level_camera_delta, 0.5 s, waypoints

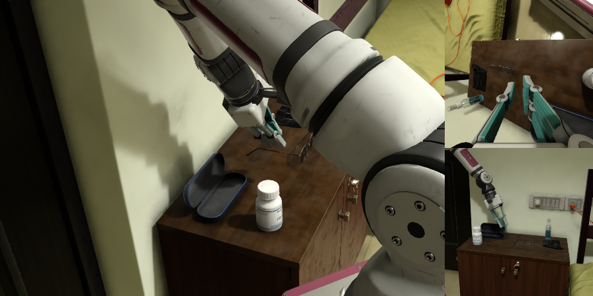R 57 612 972, 37 86 35, -25 45 -86, 15. Camera 725, -4 55 84, 100 7 0

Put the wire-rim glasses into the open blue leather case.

R472523544513517494500
